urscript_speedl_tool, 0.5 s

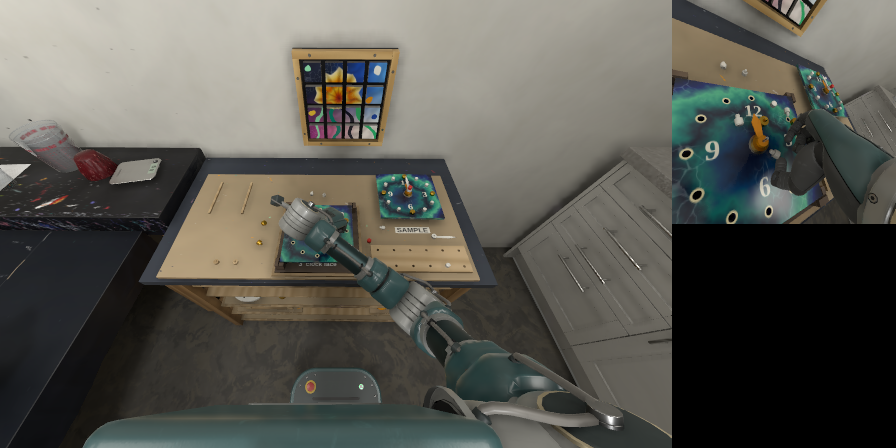R -26 581 386, 0 100 1, 61 0 79, 15, tips 17 26 107, 17 68 108, 6 43 75, -10 40 66, -21 39 60. Base. Head 0 54. Camera 1455, 0 81 59, 100 0 0

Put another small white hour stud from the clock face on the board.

speedl(in_tool([0.002, -0.002, 0.006, 0.01, -0.02, 0.00]), a=5)
rq_move(216)
set_thumb([0.000, 0.000, 0.000])
set_index([0.000, 0.000, 0.000])
set_middle([0.000, 0.000, 0.000])
set_ring([0.000, 0.000, 0.000])
set_little([0.000, 0.000, 0.000])
set_base([0.000, 0.000, 0.000])
set_head([0.00, 0.00])
